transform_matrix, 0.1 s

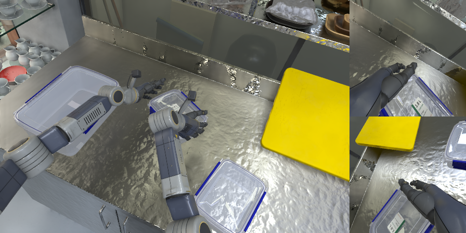R 769 -19 148, 77 43 -48, 13 -84 -53, 31, tips 69 88 86, 32 130 110, 6 138 115, -21 130 110, -45 110 96. L 828 97 118, 33 -80 -49, -86 -47 19, 31, tips 69 -88 87, 32 -130 109, 6 -138 115, -21 -131 110, -46 -110 96. Camera 172 -167 843, 62 20 -76, 40 -91 9
right matrix: 0.629 0.131 0.766 0.769 -0.346 -0.835 0.427 -0.019 0.696 -0.534 -0.480 0.148; gripper: 0.031; thumb: 0.069 0.088 0.086; index: 0.032 0.130 0.110; middle: 0.006 0.138 0.115; ring: -0.021 0.130 0.110; little: -0.045 0.110 0.096
left matrix: 0.389 -0.859 0.334 0.828 -0.357 -0.474 -0.805 0.097 0.849 0.194 -0.491 0.118; gripper: 0.031; thumb: 0.069 -0.088 0.087; index: 0.032 -0.130 0.109; middle: 0.006 -0.138 0.115; ring: -0.021 -0.131 0.110; little: -0.046 -0.110 0.096

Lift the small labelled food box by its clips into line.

right matrix: 0.629 0.130 0.767 0.771 -0.347 -0.835 0.427 -0.015 0.696 -0.535 -0.480 0.131; thumb: 0.069 0.087 0.087
left matrix: 0.390 -0.858 0.335 0.824 -0.356 -0.476 -0.804 0.091 0.849 0.194 -0.491 0.100; ring: -0.021 -0.131 0.111; little: -0.045 -0.110 0.096
